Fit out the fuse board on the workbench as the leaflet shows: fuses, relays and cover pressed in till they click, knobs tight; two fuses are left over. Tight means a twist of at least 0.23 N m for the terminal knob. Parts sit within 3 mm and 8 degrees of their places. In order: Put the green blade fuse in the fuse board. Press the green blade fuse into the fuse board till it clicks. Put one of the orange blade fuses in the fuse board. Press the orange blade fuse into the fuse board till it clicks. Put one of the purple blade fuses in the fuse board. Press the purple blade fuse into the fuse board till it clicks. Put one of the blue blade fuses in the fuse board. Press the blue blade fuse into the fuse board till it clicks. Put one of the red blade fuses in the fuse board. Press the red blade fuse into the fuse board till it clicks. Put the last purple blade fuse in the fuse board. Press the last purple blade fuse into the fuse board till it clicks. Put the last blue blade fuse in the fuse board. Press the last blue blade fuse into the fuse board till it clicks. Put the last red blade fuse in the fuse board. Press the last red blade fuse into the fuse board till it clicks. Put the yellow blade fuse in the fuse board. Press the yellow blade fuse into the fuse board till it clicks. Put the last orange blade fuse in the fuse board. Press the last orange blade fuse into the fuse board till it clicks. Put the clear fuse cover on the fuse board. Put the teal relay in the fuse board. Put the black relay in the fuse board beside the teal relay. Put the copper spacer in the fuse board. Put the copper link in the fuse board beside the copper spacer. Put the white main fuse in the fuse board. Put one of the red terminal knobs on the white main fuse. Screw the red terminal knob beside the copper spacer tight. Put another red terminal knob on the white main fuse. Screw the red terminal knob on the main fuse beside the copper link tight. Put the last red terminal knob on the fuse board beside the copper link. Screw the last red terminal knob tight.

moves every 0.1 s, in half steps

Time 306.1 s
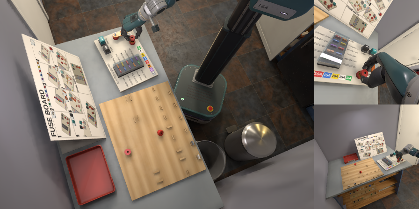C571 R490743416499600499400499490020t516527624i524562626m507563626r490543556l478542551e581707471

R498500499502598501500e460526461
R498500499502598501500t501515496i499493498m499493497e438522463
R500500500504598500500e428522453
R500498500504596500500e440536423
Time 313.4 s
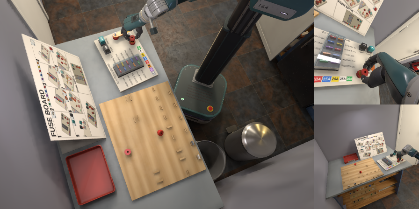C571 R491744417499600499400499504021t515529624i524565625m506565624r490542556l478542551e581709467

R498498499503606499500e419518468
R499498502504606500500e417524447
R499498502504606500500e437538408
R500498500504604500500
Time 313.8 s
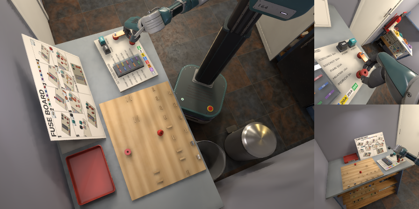C571 R490744417498600500431499572021t515528624i523563625m506564624r490542556l478542551e568715455

R501498498503572499500
hold
R503498502501506498500
hold
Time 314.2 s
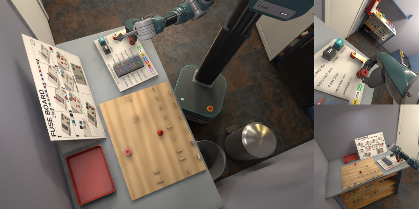C571 R490744417499600501457499590021t514529624i523564625m506565624r490542556l478542551e565719443

Rt502511497i499496499r500501500
R502498501501502498500t501505499i500498499m500499499e500504488
R502498501501504498500t499500500i500501500m500501500r500499500e504506477
R502498501500506500500t500499500r500499500e507508472
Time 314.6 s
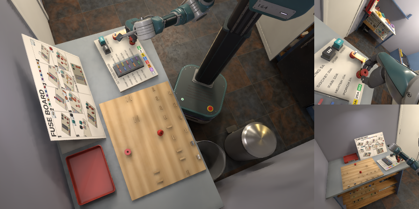C571 R490744417500600501459499591022t514528624i524564625m506565624r490543556l478542551e566719441

Rt500499500i500502500m500502500e508506477
R502500501500470500500t500498500i500502500m500503500
R501498503500424500500t500496500i500505500m500505500
R502498505500396500500t501494500i500506500m500505500r500499502l500499501
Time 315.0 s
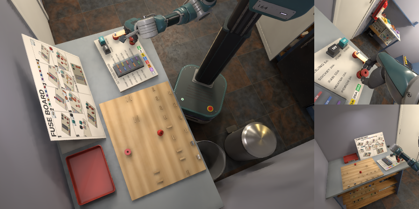C571 R490744417500600502439499579028t514525624i524568625m506569624r490542556l478542551e570718446

R503498504499390502500t501496500i500505500r500499506l501498505e524440642
R503500499497388501500i500503500m500503500r500499505l500499504
R503500499498388499500m500502500l501499506
R503498499498388499500m500501501r500500502e476382633
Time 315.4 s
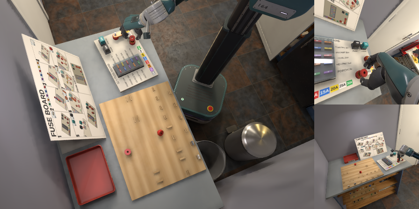C571 R490744417499600501401499511037t515521624i524573625m506573624r490541561l478540556e573703475

R504498497497390501500r500500502l501499503e463378612
R504500497496404500500t500499500r500500502l500500502e454388582
R502498497496420500500r500500502
R504498497498430499500r500500502l500500501e424390547
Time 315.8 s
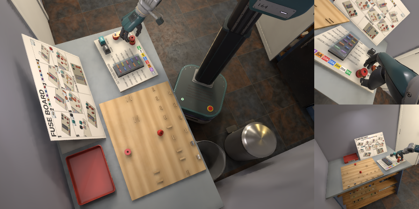C571 R490744417499600500417499445038t515520624i524573625m506573625r490541564l479539559e563679494

R504500497499432497500r500500502e439426523
R504500497498432499500e463466505
R502498497498432499500e468486496
R502500497498430499500e465498489
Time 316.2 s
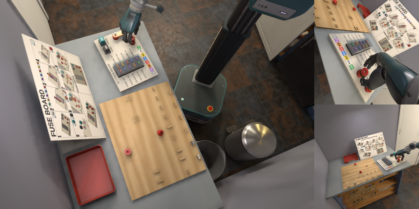C571 R490744417499600499452499412038t515520624i524573625m506573625r490541566l479539560e553669496

R501500494498424499500e472532475
R501498494497418498500e479564461
R503498495497408498500e472580443
R503498495498398499500e448564434
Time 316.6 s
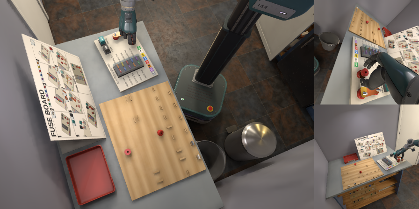C571 R490744417500600498509498400038t515520624i524573625m506573625r490541566l479539560e548680489

R500498496500390500500
R499500497500388500500
R498500499501390498500
R500498500501390498500e400458446
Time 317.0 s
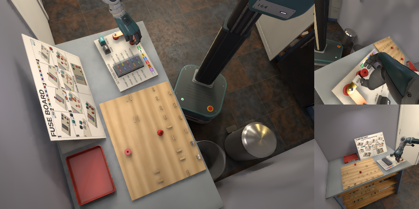C571 R490744416501600498578498437038t515520624i524573625m506573625r490541566l479539560e530679478

R502496501501390498500
R502498501501390498500e418450442
R500498500500418500500
R500498500502462501500
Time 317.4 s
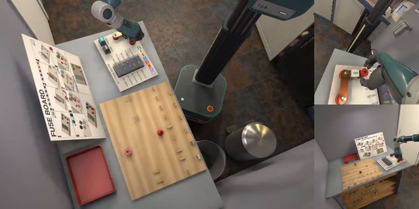C571 R490744415502600500600498505038t515520624i524573625m506573625r490541566l479539560e514670468

hold
R503498502500500500500
hold
Rm500499500
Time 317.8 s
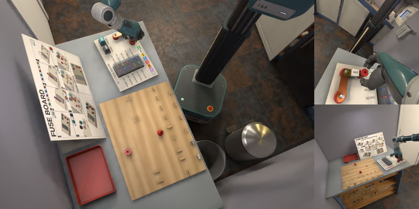C571 R490744415502600500600498509038t515520624i524573625m506573625r490541566l479539560e514670467

R502500501500502500500t500505500i500495500m500494500
R503500502500506500500t500511500i500489500m500489500
R506500501502508501500m500495500
R504500500502510501500t500503500i500495500m500494499
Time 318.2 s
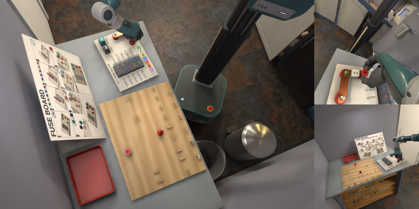C571 R490744416502600500600498506023t515527624i524564625m506566626r490541566l479539560e514670468

R503500499500510500500i500501500m500497499
R503500499500510500500t501507498i499498499m500495498r500500498l500500498
R503500499500510500500t502513496i499495498m500494497r500500497l501500497
R502500501500510500500t501509498i499496499m500496498r500500497
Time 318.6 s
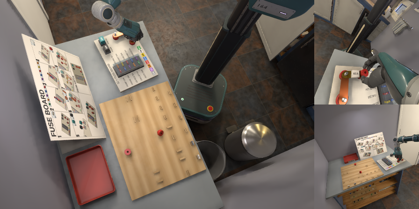C571 R490744416502600500600498499021t515528624i523564625m506565625r490541564l479539558e516671469

R504498500500534500500m500495499r500500497l501501497
R504498500501570503500i500496499r500500497
R504500500501596503500t501509498r500500497l500500498
R504500500499604502500t502510498m500494498r500500497l500500498e577534550
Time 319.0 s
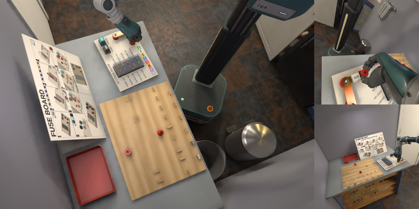C571 R490744416501600500590499456021t514528624i524563625m506564625r490540560l479540555e525676475

R504500500500604500500t502511497i499496499l500500498
R505502498502604501500t503513497i499495499r500501497l500501498
R504502497502606501500m499493498l500501498
R504500497501606503500e609546522
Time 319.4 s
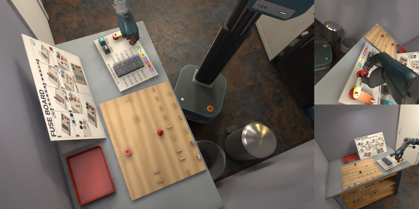C571 R490744416501600499534498406020t514528624i524563625m506564625r490541557l479541552e544683485

R503502499501604503500r499501499l500501499e612552508
R504502497502606501500
R501502498502604501500e596542487
R501500498502600501500
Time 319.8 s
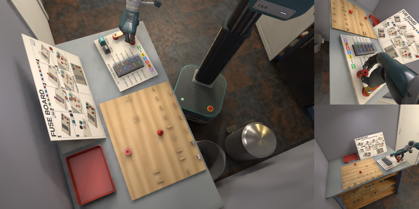C571 R490744417500600498459499409020t515529624i524564625m505564626r490542556l478542551e566692485

R501500498502598501500
R499500497503602502500
R501500498503604502500i498493498m500493497r500501499e558568418
R501500498503606502500e523544439
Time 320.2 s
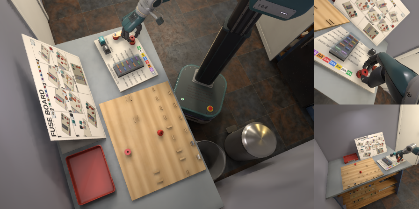C571 R491744417499600499409499459020t516529624i524564625m505564626r490542556l478542551e583706472

R500500500502606501500e487528458
R500500500502606501500e458522465
R500500500502606501500e430518470
R500500500503606502500t500512497e414520461
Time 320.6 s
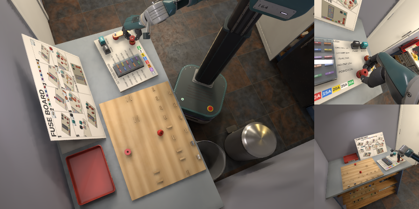C571 R491744417499600500406499534020t516529624i524564625m505563625r490543556l478542551e576711464

R499498502504606500500e430534424
R500498500503606499500
R503500499501586498500t499514496i499495498m501496498e468534397
R503500499501546498500
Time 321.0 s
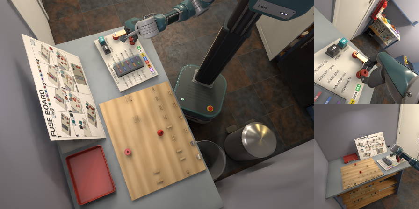C571 R490745417499600501452498588020t515528624i523563625m506564625r490543556l478542551e566718445

hold
R503498502
hold
R502498501500500500500t501507498i500497499m500496499
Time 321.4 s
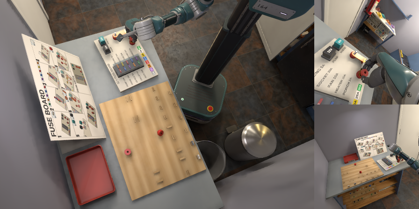C571 R490745417499600502457498590020t514528624i524563625m507564625r490543556l478542551e565719443

R502498501500504500500t500501500i500499500m500499500
R502498501500506500500t500499500i500501500m500501500
R503498499500506500500t500499500i499502500m500502500
R501498498500486500500t500499500i500502500m500503500e515502497
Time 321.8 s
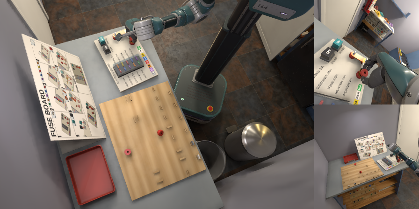C571 R490744417500600502460498592025t513526624i524565625m507566626r490543556l478542551e566720440

R502500501500442500500t500498500i500503500m500503500
R501500503500406500500t501494500i500507500m500507500r500498502l500499501
R502498505499390502500r500498506l500500503e529448637
R503498504497388501500r500499504l500499504
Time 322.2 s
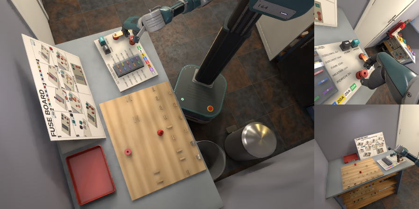C571 R490744417499600502412498547037t514521624i524572625m507573626r490541560l478541553e572714458

R503500499498388499500i500502500r500500503l501497504e503410642
R502498497498388499500r500501504l501498505
R504498497498388499500r500500504
R505500498497390498500e464390592
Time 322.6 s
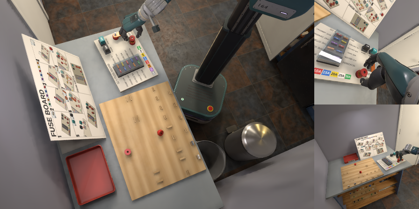C571 R490744417499600501405500469038t514520624i524573625m507574626r490541564l479539559e569693485

R504500497496392500500r500500502l500500501e440380574
R504498497496400500500r500500502e413370557
R503498499497414498500r500499501e424408529
R501500498497426498500e450460504
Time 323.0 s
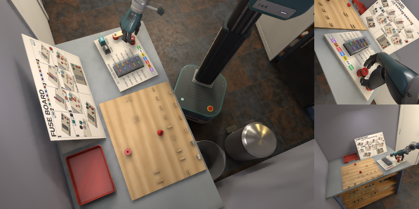C571 R490744417500600500445499416038t514520624i524573625m507574626r490540566l478539559e556671496

R502498497497430498500e463490493
R503496495498426499500e472524480
R501498494497418501500e479558463
R501498494497410501500e473578446
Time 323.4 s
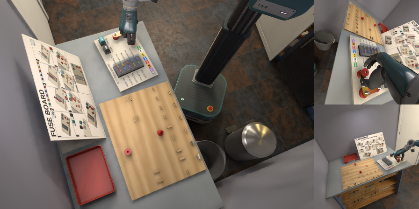C571 R490744417500600499498498400038t514520624i524573625m507574626r490540566l478539559e550675493

R500498496498400499500e454572435
R500500496499392497500
R499500497501390498500
R500498500501390498500
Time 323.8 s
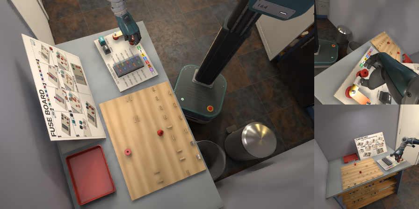C571 R490744416501600498568498427038t515520624i524573625m507574626r490540566l478539559e536681481

R500498500501390498500
R500498500500390500500e405450445
R500498500500390500500
R501498503501410498500
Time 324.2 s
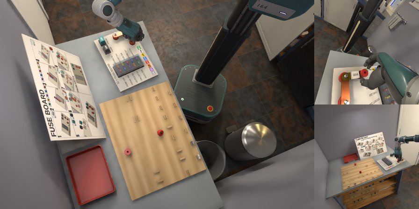C571 R490744415502600499600498497038t514520624i524573625m507574626r490540566l478539559e518672471

R502498501503452499500
R502498501
hold
hold
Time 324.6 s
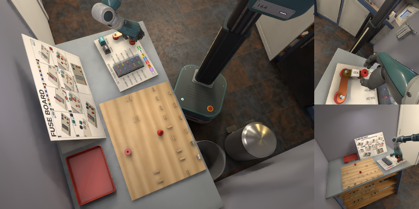C571 R490744416502600501600498510038t514520624i524573625m507574626r490540566l478539559e514670467

R503500499500504500500t501505500i500496500m500494499
R503500499500508500500t501511500i500491500m500489499
R503498499500510500500t500508500m500492500
R503498499499510502500t500504499i500499500m500498500
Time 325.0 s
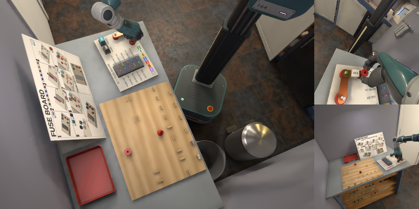C571 R490744415502600500600498504024t515527625i524565625m507566626r490540566l478539559e514670468

R503500499499510502500t500507497i500499499m499497498r500501498l501501498
R504500500500510500500t501512496i499497499m499494497r500500497
R503498499500510500500r500500497l501500497
R504498500500516500500t501512497i499496499r500500497l500500498
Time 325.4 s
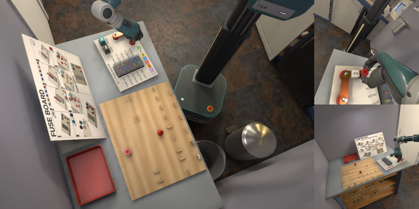C571 R490744415502600500600498496021t515529623i523565625m506565624r490540563l479540556e516671469

R504498500500548500500m500494498r500500497l500500498
R505498498502582501500r500500497l500500498
R507500499502600501500r500500497l501501498e569532548
R507500499501606503500l500501498
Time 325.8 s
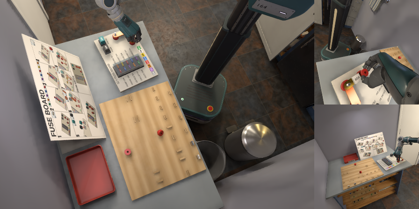C571 R490744416502600500581498442021t515529624i523564624m506564624r490540559l479540554e526677476

R505500498501606503500r500501497l500501498
R505500498500606500500
R504500497500606500500
R502500497501606503500t503512497r500501499l500501499e610548516
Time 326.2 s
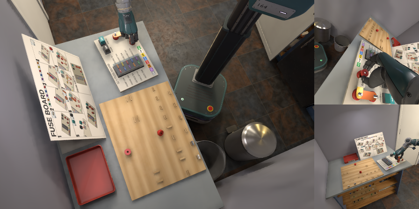C571 R490744416501600499518499402021t514529623i523564624m506565624r490541557l478541552e546683485

R502500497501606503500
R502500497502606501500e603546496
R502500497502604501500r499501499
R499500497501600503500
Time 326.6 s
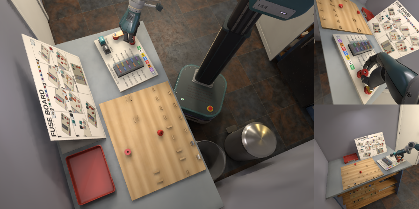C571 R490744417500600499446499416021t515529623i523565624m506565624r490542556l478542551e568693485

R499500497501600503500
R499498497502604501500e574576413
R499500497502608501500e546560422
R499500497503608502500e509538448
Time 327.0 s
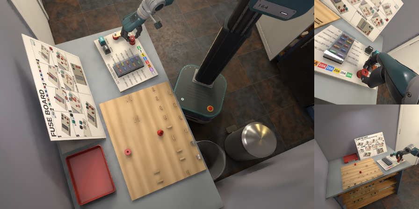C571 R491744417499600499403499475021t516529624i523565624m506565624r490542556l478542551e583707470

R498498499503606502500e473526462
R498498499502606501500e445522467
R498498499502606501500e419518469
R497498501503606502500t500511497i500496499m500495499r500501500e417524447
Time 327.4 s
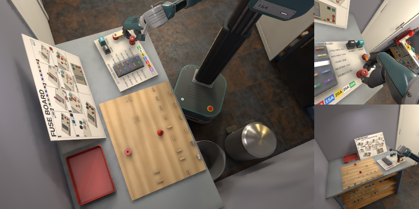C571 R491744417499600500413499549021t516529624i523565624m506564624r490542556l478542551e574711463

R497498501504606500500e437538408
R500498500503604499500
R501498498503572499500t501514497m500497499
R503498499503530499500
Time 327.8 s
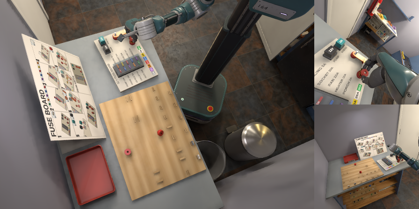C571 R490745416499600501456498590021t513529624i524564624m506565625r490543556l478542551e566719444

R502498501501506498500t503513497i499496500m500494498
Ri499495499
Rt503511497i499496499m500494498
R502498501500502500500t501505499i500499499m500498499
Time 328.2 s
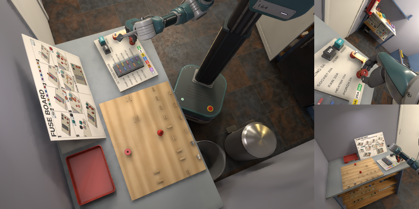C571 R490745417500600501457499590021t514529624i523564625m506565625r490543556l478542551e565719443

R502498501500506500500t499500500i500501500m500501500
R503498499500508500500t500499500i500502500m500502500
Rt500499500i500502500m500502500e511508472
R502498501500468500500t500498500i500503500m500503500
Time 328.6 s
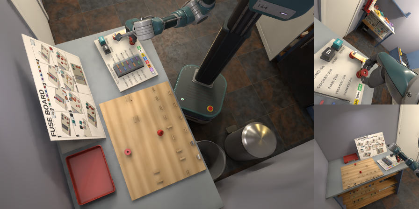C571 R490744416500600501459499591025t513527624i524566625m506567625r490543556l478542551e567720439

R501500503500422500500t500496500i500505500m500505500
R503500504500396500500t501494500i500506501m500506500r500500503l500500503
R503498504499390502500m500504500r500499504l501498505e526440638
R502498501497390501500r500498507l501497504
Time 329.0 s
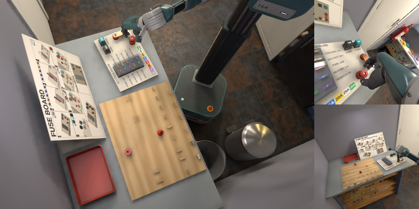C571 R490744417499600501405498531037t514521624i524572625m506573625r490542561l479540556e573708468

R503500499498390499500t501499500i500501500l501498504e497402640
R504500497498388499500r500500503l500499503
R504498497498388499500r500500502e465382611
R505500498497390498500r500500502l500500502e459392582
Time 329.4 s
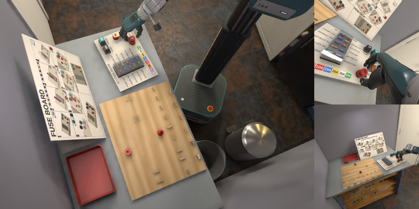C571 R490744417499600501408500461038t515521624i524573625m506573625r490541564l478539558e569691487

R504498497496394500500
R503498499496406500500r500499501e412380547
R501500498497420498500r500499501e436432517
R502500497497430498500e457474499
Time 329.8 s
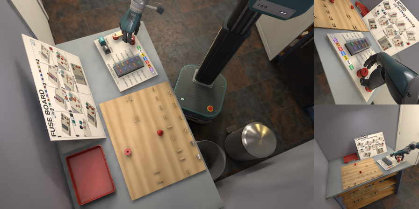C571 R490744417500600499449499414038t515520624i524573625m506573625r490540566l478539560e555670496

R503498495498430499500e466502488
R502498497498422499500e476538473
R501498494497416501500e478566458
R501498494498406499500e469580441
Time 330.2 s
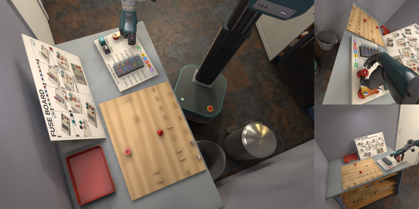C571 R490744416500600499504499400038t515520624i524573625m506573625r490540566l478539560e550676492

R502498497498396499500e440560435
R502498497499390497500
R501500498501388498500
R498498499501390498500
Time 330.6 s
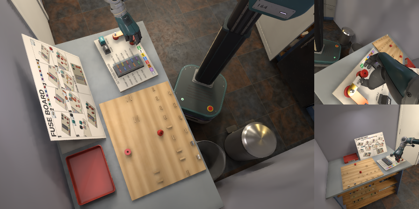C571 R491744416501600498574498433038t515521624i524573625m506573625r490540566l478539560e534681480

R500498500501390498500e400454444
R500498500500390500500
R500498500500392500500e420454442
R499498502501426498500
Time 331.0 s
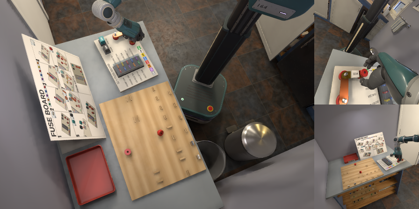C571 R490744415502600500600498504038t515521624i524573625m506573625r490540566l478539560e516672469

hold
hold
R503498502502500501500
Rt500501500i500498500m500498500
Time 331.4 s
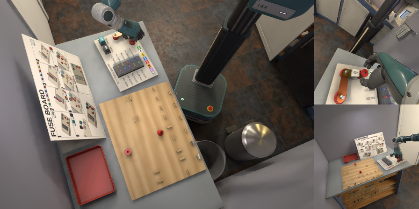C571 R490744416502600501600498509038t515521624i524573625m506573625r490540566l478539560e514670467

R503498499500502500500t500507500i500493500m500493500
R503500499500506500500t500509500i500492500m500492500
R502500501500510500500t500505499i500498499m500498499r500500499l501500499
R502498501499510502500t500499500i500499500m500499500r501500500l501500500
